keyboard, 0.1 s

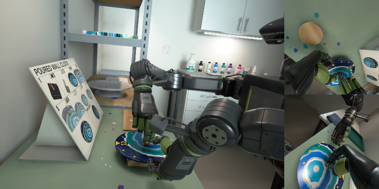R 41 271 561, 0 100 1, 19 1 -98, 8, tips 15 35 124, 23 58 126, 6 58 125, -10 40 66, -21 39 59. L 56 256 442, -33 25 91, 7 -95 29, 35, tips 15 -23 124, 21 -72 125, 4 -74 126, -12 -76 122, -27 -80 110. Base. Camera 1181, 2 24 97, 100 -9 0

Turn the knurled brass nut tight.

R> f1 q9 L> x1
